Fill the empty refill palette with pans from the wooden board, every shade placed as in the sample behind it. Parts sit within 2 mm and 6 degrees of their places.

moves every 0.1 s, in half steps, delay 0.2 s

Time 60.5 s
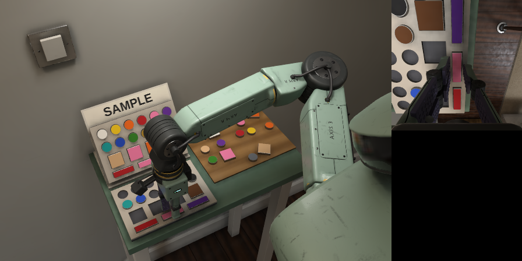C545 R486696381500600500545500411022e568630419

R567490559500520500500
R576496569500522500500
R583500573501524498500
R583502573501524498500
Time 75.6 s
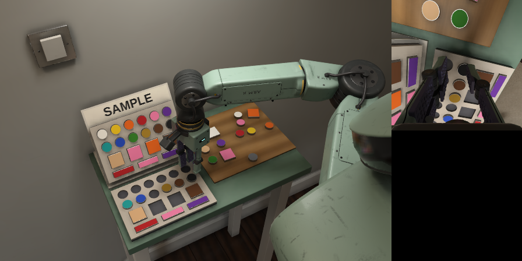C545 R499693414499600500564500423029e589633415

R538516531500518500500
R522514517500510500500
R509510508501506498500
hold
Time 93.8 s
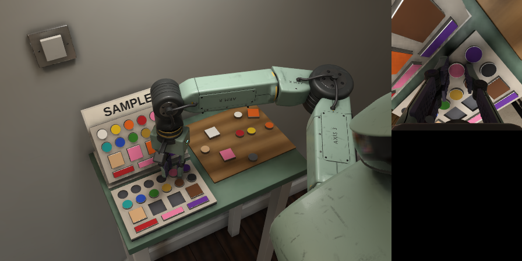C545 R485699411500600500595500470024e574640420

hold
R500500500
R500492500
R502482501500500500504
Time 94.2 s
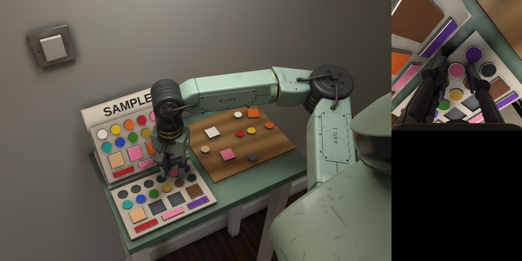C545 R485699411500600500595500470030e574640420

R514474508500502500500e514496496
R530474515500504500500
R553482528500508500500
R571490541500510500500
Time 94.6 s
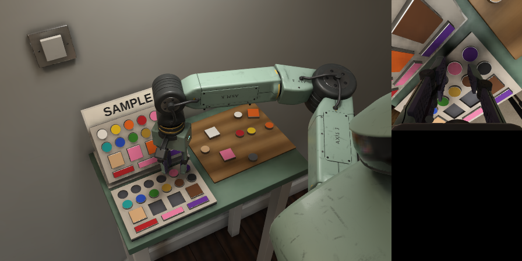C545 R488694413500600500595500469034e578639420

R585496553500512500500
R591500562498514499500
R592500569498514499500
R585500572500514500500
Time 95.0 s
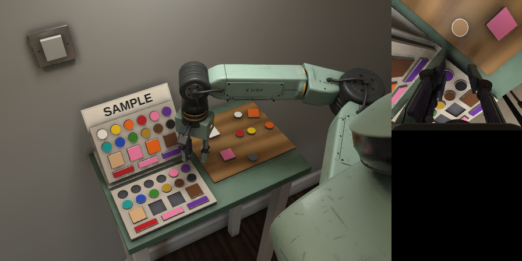C545 R502693421500600500593500462034e589640416

R584500578501514498500
R580502578501514498500
R569506572501512498500
R558512563500510500500
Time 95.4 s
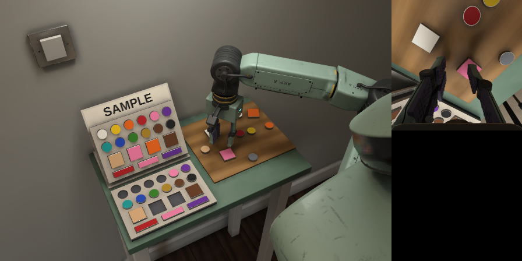C545 R522693438500600500588500452034e607642408

R538516547500508500500
R523516532501506498500
R509510512
hold
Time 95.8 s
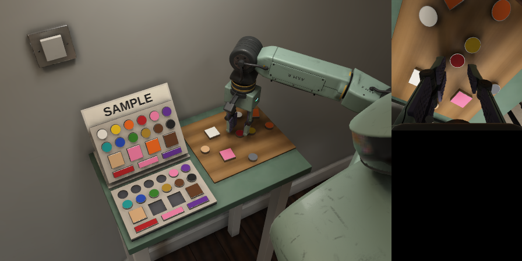C545 R531696448499600499585500447034e610644406

R500500500
hold
hold
R499508502
R499516502
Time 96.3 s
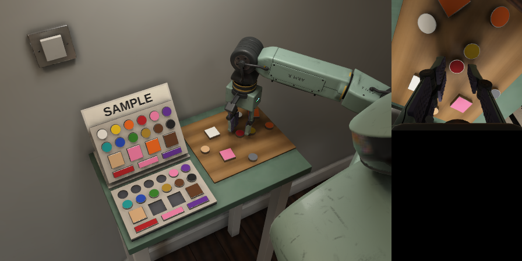C545 R532696449500600500584500446034e610645406

R500518500
R500516500
hold
R500504500
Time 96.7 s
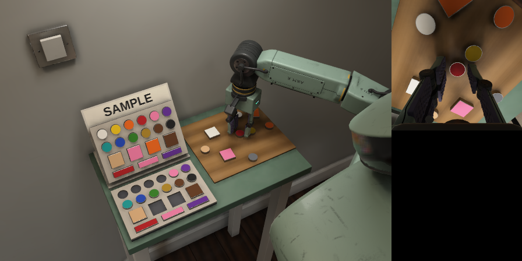C545 R531699449500600500585500447034e610646406

hold
R500500500500500500486
hold
hold
hold
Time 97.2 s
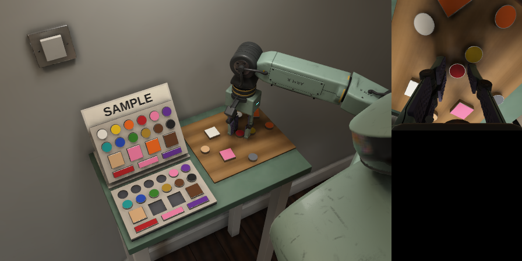C545 R532700449500600500585500447032e610646406

R500500500502500501492
hold
R500494500500500500500
R500482500500500500504
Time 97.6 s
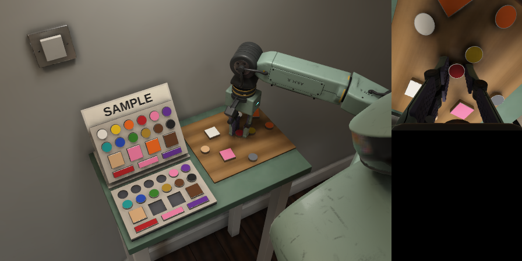C545 R532700449500600500585500447024e611646406

R495472493
R489470480500498500500
R475474460498494499500
R459478442498492499500
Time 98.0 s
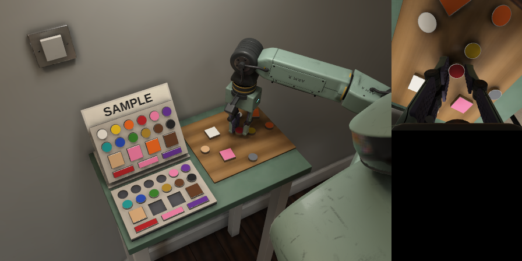C545 R530695448500600501585500447024e610644406

R447486428500490500500
R436494419500490500500
R428500417497488501500
R420502419497488501500
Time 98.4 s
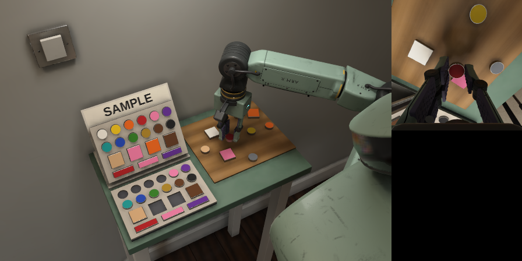C545 R522692436500600501588500452024e608642407

R417500427499488502500
R413500434500488500500
R404500438500488500500
R401500448499490502500
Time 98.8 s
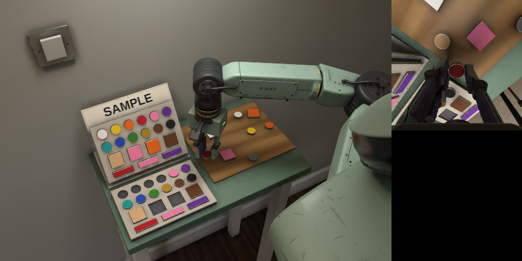C545 R502692418500600500592500461024e592639415

R405502457499490502500
R415508467499490502500
R432514477499492502500
R455516486501494503500
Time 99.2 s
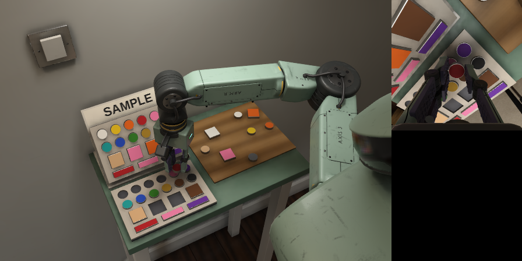C545 R485693410501600500594499467024e577637419

R476512493
R490506497
R497502501500500500500
hold
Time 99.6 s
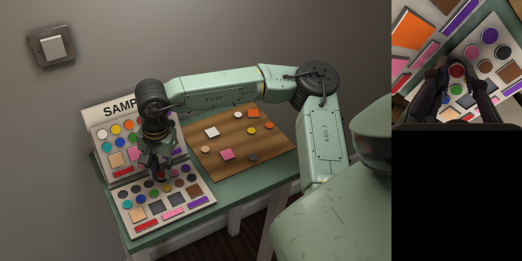C545 R476695407500600500595500470024e566638421

hold
R500506500
R502514501
R502516501
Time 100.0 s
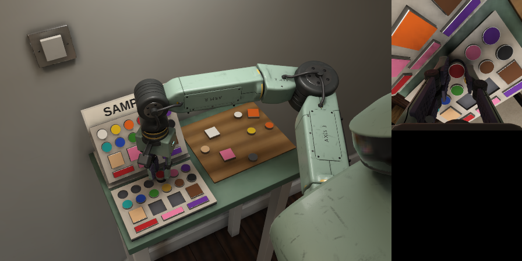C545 R476696407500600500595500470024e566638421

R500512500
R500508500
R500506500500500500510
R500502500500500500505
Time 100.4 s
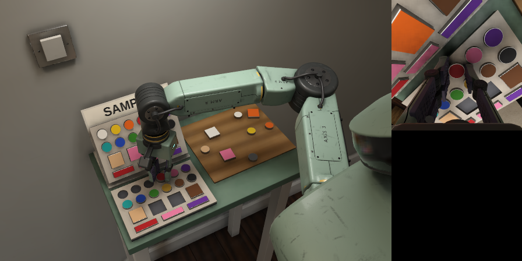C545 R477698407500600500595500470024e566639421

hold
hold
hold
R500492500
R502482501500500500504
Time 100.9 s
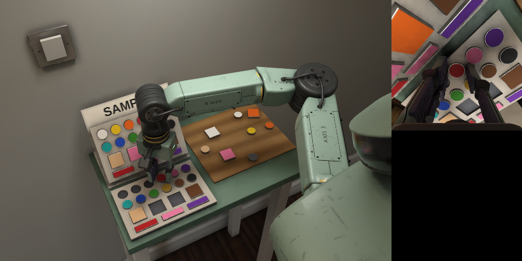C545 R477699407500600500595500470029e566640421

R515474506
R531474513
R552480525
R570490535
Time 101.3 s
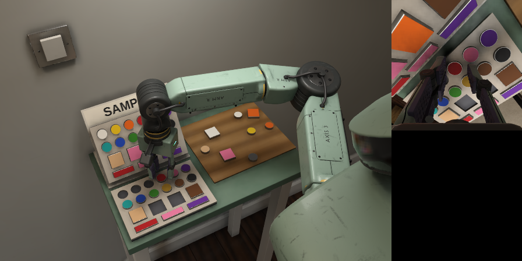C545 R478695408500600500595500470033e567638421

R586496543
R594500549
R595500552
R595500555
